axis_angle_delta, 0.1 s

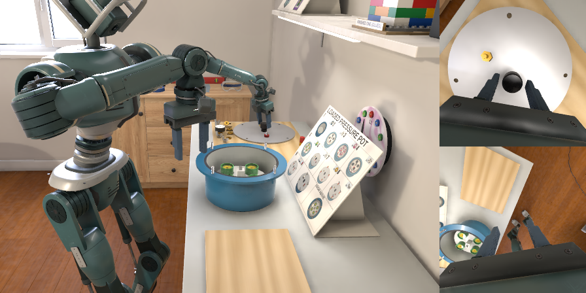R 444 -202 294, 0 0 -100, -51 -86 0, 58. L 386 722 55, 11 17 -98, 81 -58 -1, 56. Base. Camera 787 -902 635, -33 86 -39, 93 37 1

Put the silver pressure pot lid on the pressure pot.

right position: 0.0 0.0 0.0
left position: 0.0 0.0 -1.1; rotation: 0.59 -0.81 0.00 0.1
base: 0.0 0.0 0.0
